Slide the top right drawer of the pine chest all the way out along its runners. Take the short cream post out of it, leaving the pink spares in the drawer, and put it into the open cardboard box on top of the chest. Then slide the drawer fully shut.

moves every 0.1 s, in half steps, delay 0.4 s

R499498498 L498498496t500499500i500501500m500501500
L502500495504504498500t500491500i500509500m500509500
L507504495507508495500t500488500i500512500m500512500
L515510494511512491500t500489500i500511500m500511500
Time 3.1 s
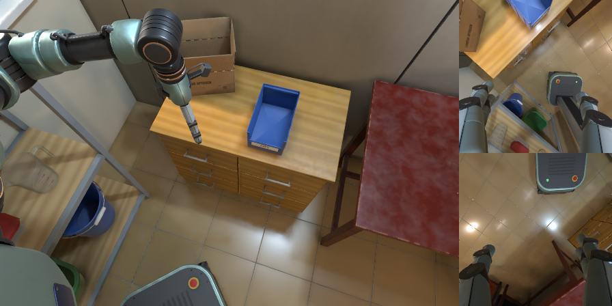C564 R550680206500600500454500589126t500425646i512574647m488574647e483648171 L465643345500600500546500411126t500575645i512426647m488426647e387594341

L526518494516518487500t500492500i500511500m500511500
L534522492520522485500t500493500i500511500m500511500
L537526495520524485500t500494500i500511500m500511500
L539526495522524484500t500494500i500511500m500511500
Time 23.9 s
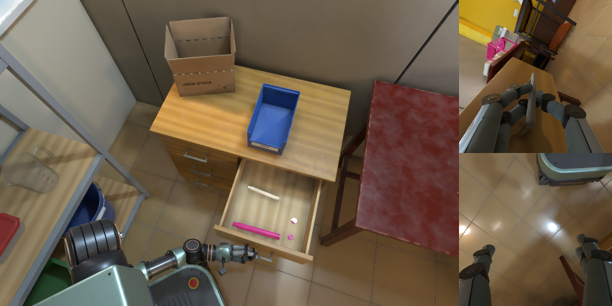C564 R550771205500600500454500589126t500425646i512574647m488574647e483739171 L512778275599510495489592462000t500506645i512488646m488502643e391734247

hold
hold
hold
hold
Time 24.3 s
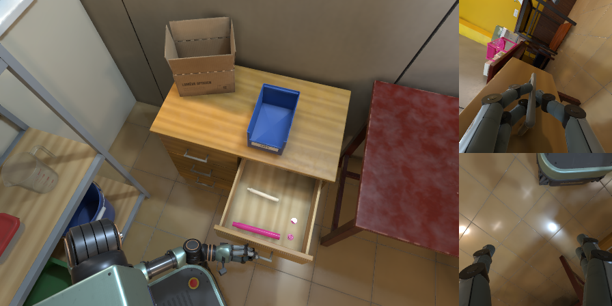C564 R550771205500600500454500589126t500425646i512574647m488574647e483739171 L512778275599510495489592462000t500506645i512488646m488502643e391734247

hold
hold
hold
hold
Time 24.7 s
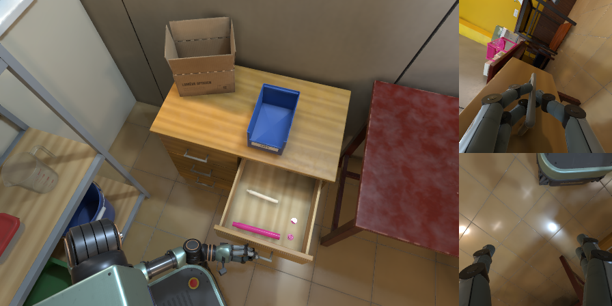C564 R550771205500600500454500589126t500425646i512574647m488574647e483739171 L512778275599510495489592462000t500506645i512488646m488502643e391734247

hold
hold
hold
hold
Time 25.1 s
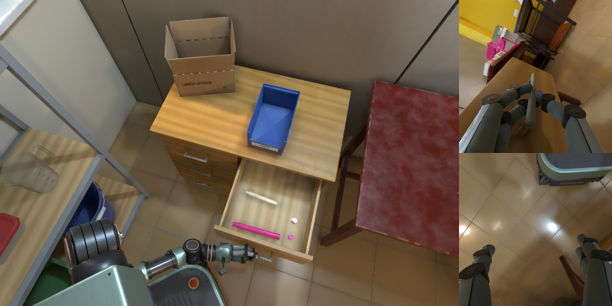C564 R550771205500600500454500589126t500425646i512574647m488574647e483739171 L512778275599510495489592462000t500506645i512488646m488502643e391734247

hold
hold
hold
hold
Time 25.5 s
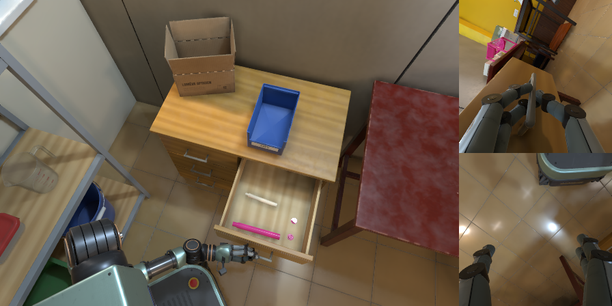C564 R550771205500600500454500589126t500425646i512574647m488574647e483739171 L512778275599510495489592462000t500506645i512488646m488502643e391734247

hold
hold
hold
hold
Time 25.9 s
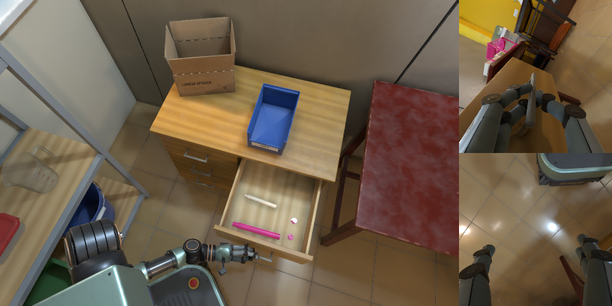C564 R550771205500600500454500589126t500425646i512574647m488574647e483739171 L512778275599510495489592462000t500506645i512488646m488502643e391734247

hold
Lt500472482
hold
hold
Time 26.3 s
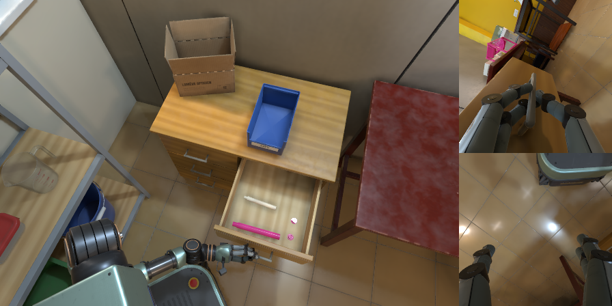C564 R550771205500600500454500589126t500425646i512574647m488574647e483739171 L511778275599510495489592462000t500506645i512488646m488502643e391734247

hold
hold
hold
hold
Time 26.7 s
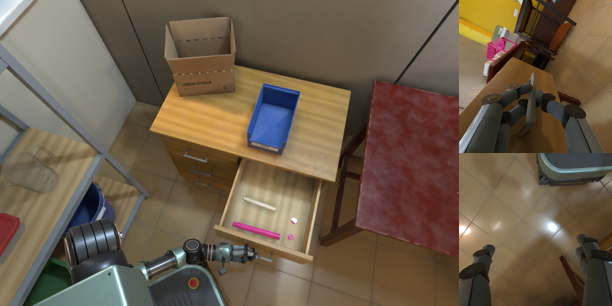C564 R550771205500600500454500589126t500425646i512574647m488574647e483739171 L511778275599510495489592462000t500506645i512488647m488502643e391734247

hold
hold
hold
hold
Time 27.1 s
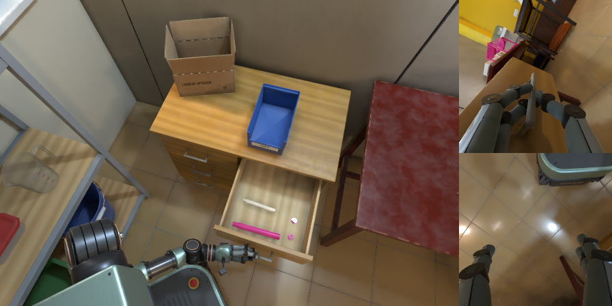C564 R550771205500600500454500589126t500425646i512574647m488574647e483739171 L511778275599510495489592462000t500506645i512488647m488502643e391734247

hold
hold
hold
hold
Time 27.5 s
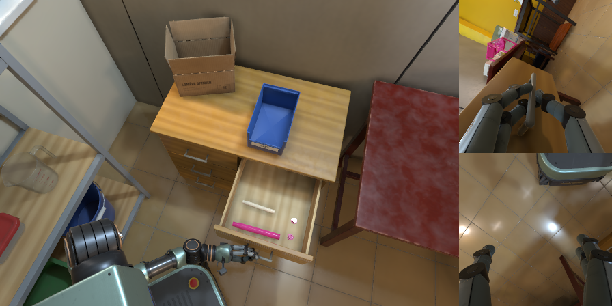C564 R550771205500600500454500589126t500425646i512574647m488574647e483739171 L511778275599510495489592462000t500506645i512488647m488502643e391734247

hold
hold
hold
hold
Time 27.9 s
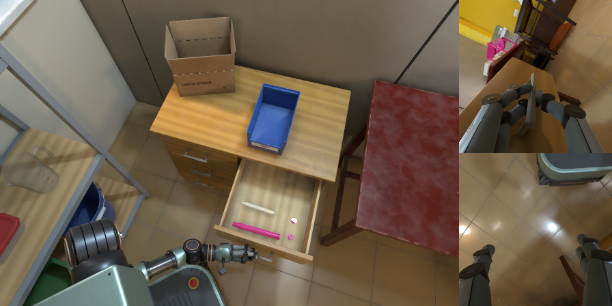C564 R550771205500600500454500589126t500425646i512574647m488574647e483739171 L511778275599510495489592462000t500506645i512488647m488502643e391734247

hold
hold
hold
hold
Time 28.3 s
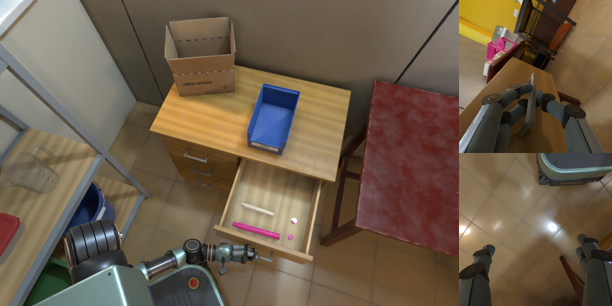C564 R550771205500600500454500589126t500425646i512574647m488574647e483739171 L511778275599510495489592462000t500506645i512488647m488502643e391734247

hold
hold
hold
hold
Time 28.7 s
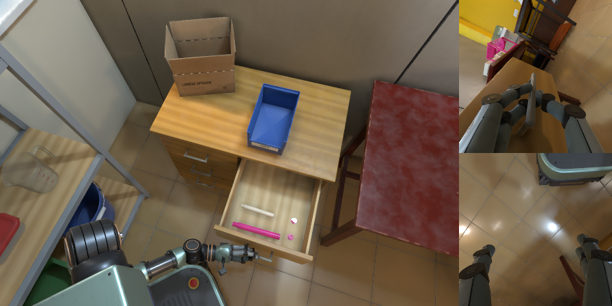C564 R550771205500600500454500589126t500425646i512574647m488574647e483739171 L511778275599510495489592462000t500506645i512488647m488502643e391734247

hold
hold
hold
hold
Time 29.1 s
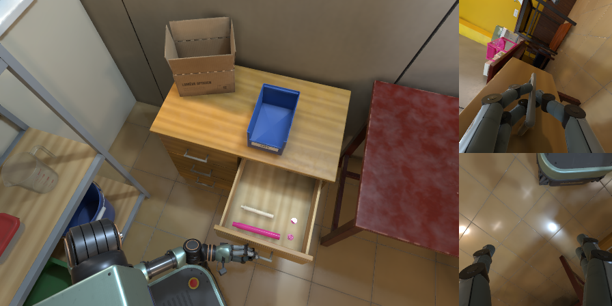C564 R550771205500600500454500589126t500425646i512574647m488574647e483739171 L511778275599510495489592462000t500506645i512488647m488502643e391734247

hold
hold
hold
hold
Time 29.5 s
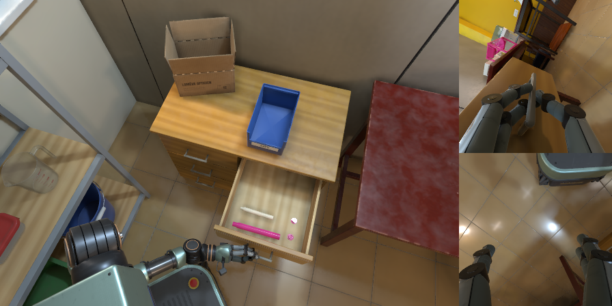C564 R550771205500600500454500589126t500425646i512574647m488574647e483739171 L511778275599510495489592462000t500506645i512488647m488502643e391734247

hold
hold
hold
hold
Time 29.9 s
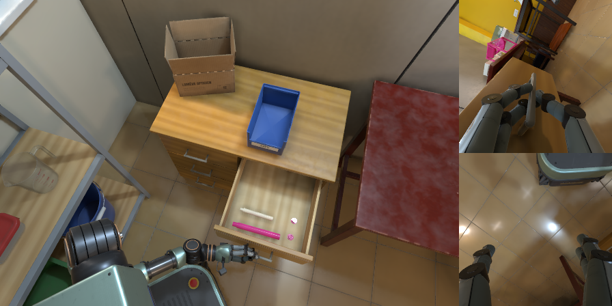C564 R550771205500600500454500589126t500425646i512574647m488574647e483739171 L511778275599510495489592462000t500506645i512488647m488502643e391734247

hold
hold
hold
hold
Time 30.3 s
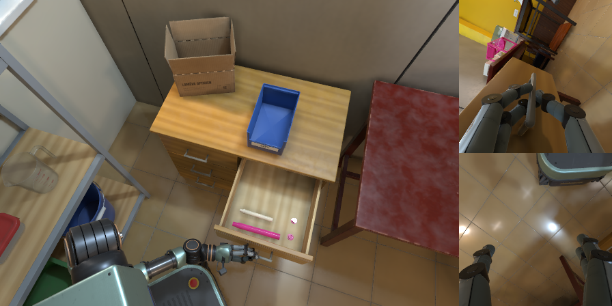C564 R550771205500600500454500589126t500425646i512574647m488574647e483739171 L511778275599510495489592462000t500506645i512488647m488502643e391734247

hold
hold
hold
hold
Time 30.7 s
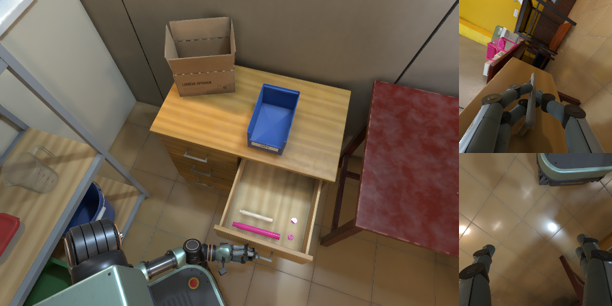C564 R550771205500600500454500589126t500425646i512574647m488574647e483739171 L511778275599510495489592462000t500506645i512488647m488502643e391734247

hold
hold
hold
hold
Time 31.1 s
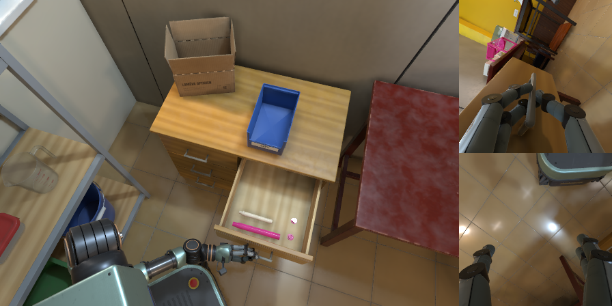C564 R550771205500600500454500589126t500425646i512574647m488574647e483739171 L511778275599510495489592462000t500506645i512488647m488502643e391734247

hold
hold
hold
hold
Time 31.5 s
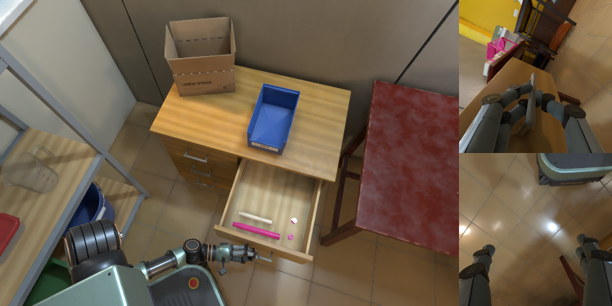C564 R550771205500600500454500589126t500425646i512574647m488574647e483739171 L511778275599510495489592462000t500506645i512488647m488502643e391734247

hold
hold
hold
hold
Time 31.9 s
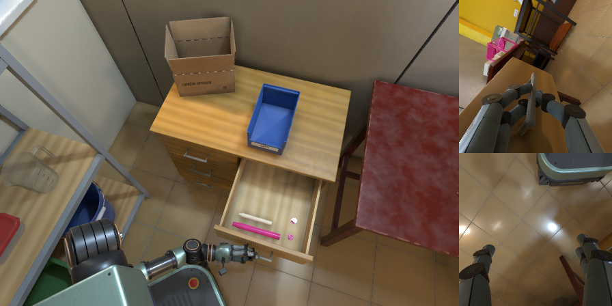C564 R550771205500600500454500589126t500425646i512574647m488574647e483739171 L511778275599510495489592462000t500506645i512488647m488502643e391734247

hold
hold
hold
hold
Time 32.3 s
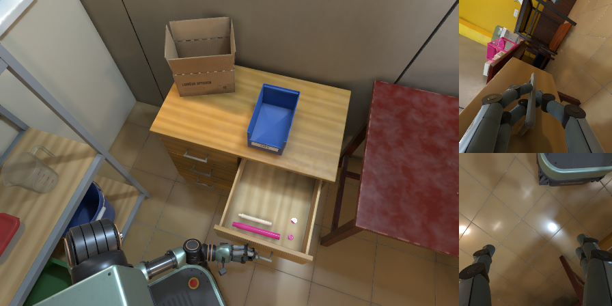C564 R550771205500600500454500589126t500425646i512574647m488574647e483739171 L511778275599510495489592462000t500506645i512488647m488502643e391734247

hold
hold
hold
hold
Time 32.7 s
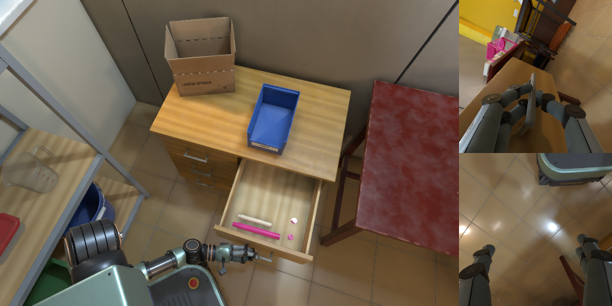C564 R550771205500600500454500589126t500425646i512574647m488574647e483739171 L511778275599510495489592462000t500506645i512488647m488502643e391734247

hold
hold
hold
hold
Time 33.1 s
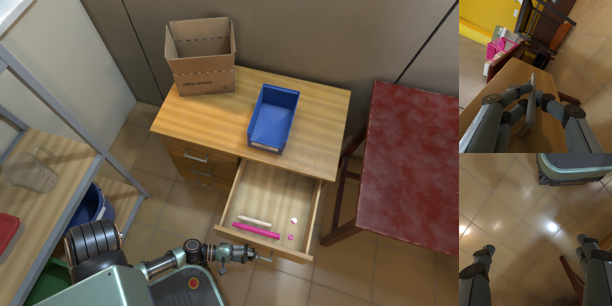C564 R550771205500600500454500589126t500425646i512574647m488574647e483739171 L511778275599510495489592462000t500506645i512488647m488502643e391734247

hold
hold
hold
hold
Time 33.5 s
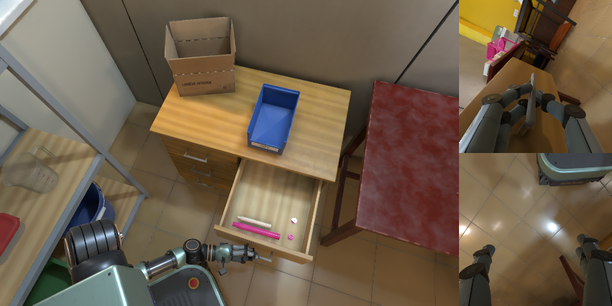C564 R550771205500600500454500589126t500425646i512574647m488574647e483739171 L511778275599510495489592462000t500506645i512488647m488502643e391734247

hold
hold
hold
hold
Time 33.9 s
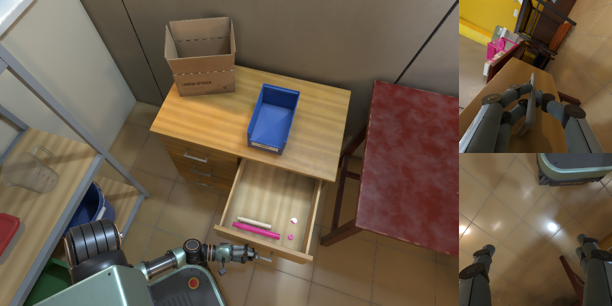C564 R550771205500600500454500589126t500425646i512574647m488574647e483739171 L511778275599510495489592462000t500506645i512488647m488502643e391734247

hold
hold
hold
hold
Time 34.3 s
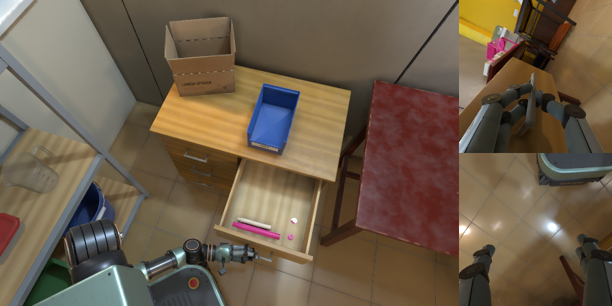C564 R550771205500600500454500589126t500425646i512574647m488574647e483739171 L511778275599510495489592462000t500506645i512488647m488502643e391734247

hold
hold
hold
hold
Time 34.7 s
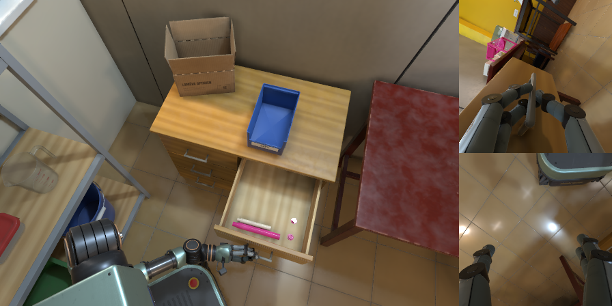C564 R550771205500600500454500589126t500425646i512574647m488574647e483739171 L511778275599510495489592462000t500506645i512488647m488502643e391734247

hold
hold
hold
hold
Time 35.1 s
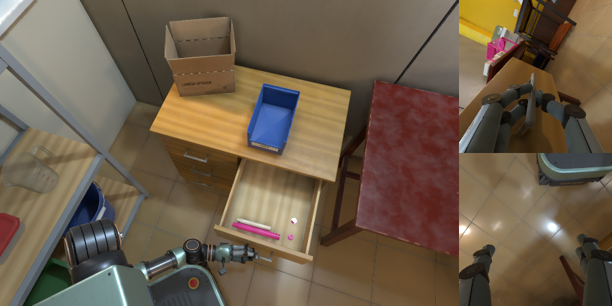C564 R550771205500600500454500589126t500425646i512574647m488574647e483739171 L511778275599510495489592462000t500506645i512488647m488502643e391734247

hold
hold
hold
hold
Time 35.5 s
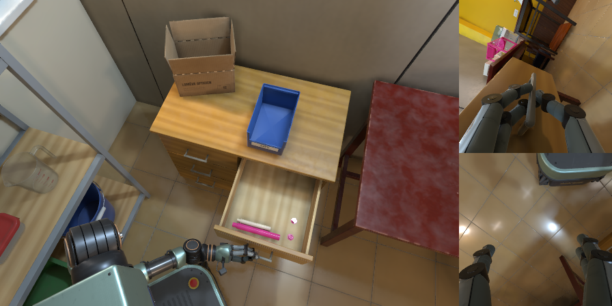C564 R550771205500600500454500589126t500425646i512574647m488574647e483739171 L511778275599510495489592462000t500506645i512488647m488502643e391734247

hold
hold
hold
hold
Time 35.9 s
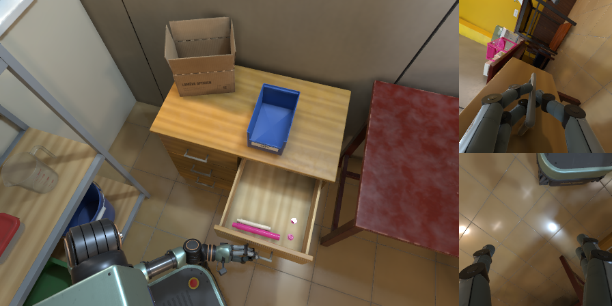C564 R550771205500600500454500589126t500425646i512574647m488574647e483739171 L511778275599510495489592462000t500506645i512488647m488502643e391734247

hold
hold
hold
hold
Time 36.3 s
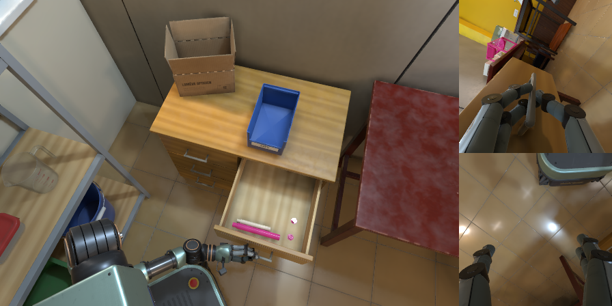C564 R550771205500600500454500589126t500425646i512574647m488574647e483739171 L511778275599510495489592462000t500506645i512488647m488502643e391734247

hold
Lt500477486i500520491m500512493
Lt500491496i500508497m500505498
Lt500501500i500499500m500499500
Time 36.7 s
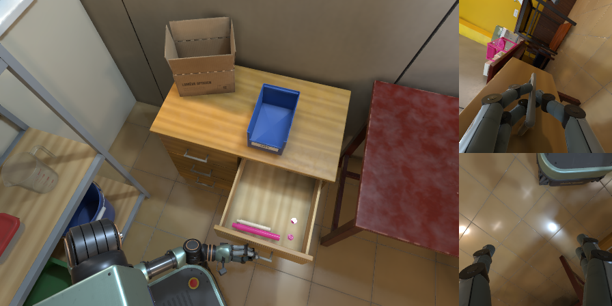C564 R550771205500600500454500589126t500425646i512574647m488574647e483739171 L511778275599510495489592462000t500506645i512488647m488502643e391734247

Lt500502500i500498500m500498500
Lt500502499i500497499m500497499
Lt500503499i500496499m500497499
Lt500513500i500490500m500484501
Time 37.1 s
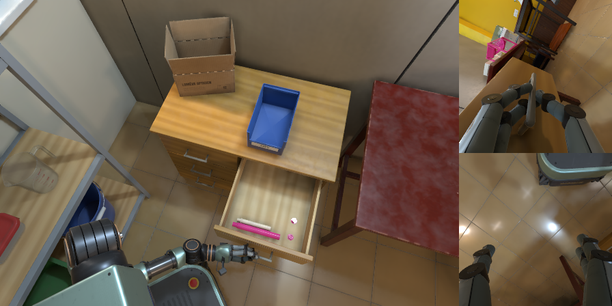C564 R550771205500600500454500589126t500425646i512574647m488574647e483739171 L511778275599510495489592462000t500507646i512487647m488501644e391734247

R499498498 Lt500514500i500492500m500479501
Lt500510500i500496500m500478501
L497498499t500503500i500501500m500489501
L496498500m500498501
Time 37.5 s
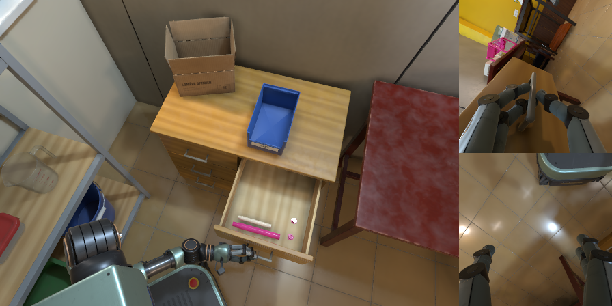C564 R550771206500600500454500589126t500425646i512574647m488574647e483739171 L510778275599510494489592462008t500513645i512482646m488494644e390733247

L482490494500504500500m500503501
L464480487499508498500
L457468481495514504500
L465458478492518512500t500504500i500496500m500497500
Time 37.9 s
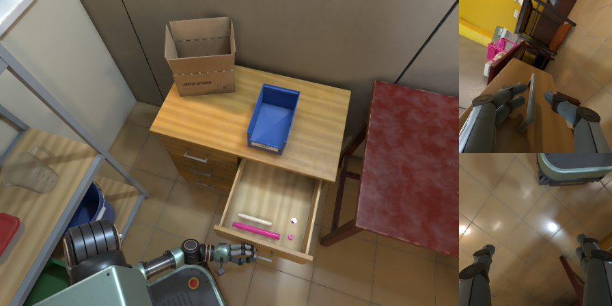C564 R550771205500600500454500589126t500425646i512574647m488574647e483739171 L510778275599509494489592462028t500522645i512478646m488476646e390733247

L476450480493518518500
L485448485491514521500i500497500
L496448495490508522500
L502450504489504524500
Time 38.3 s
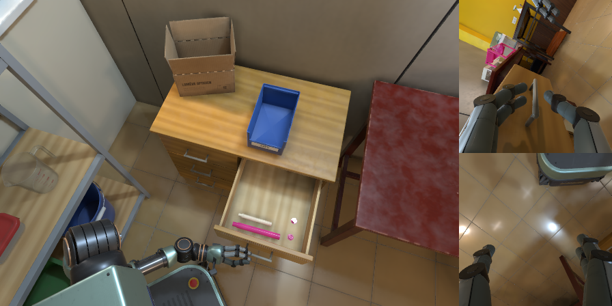C564 R550771205500600500454500589126t500425646i512574647m488574647e483739171 L502772271598513484481590461027t500523645i512478646m488478646e382730246

L509452511489500526500
L515452520489494526500
L518454527488490529500
L522456532489488531500
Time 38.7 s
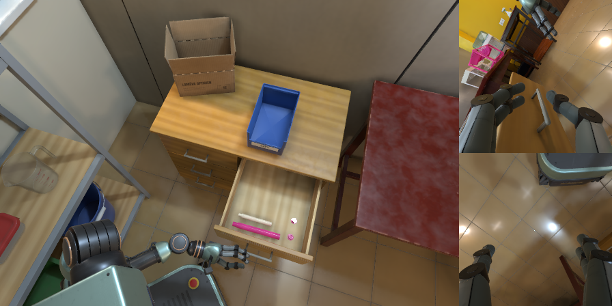C564 R550771205500600500454500589126t500425646i512574647m488574647e483739171 L501761269593528476463582457033t500526645i512476646m488475646e378728246

L524462537490486532500
L526466541490486532500
L527472543492484532500
L527478543492484532500
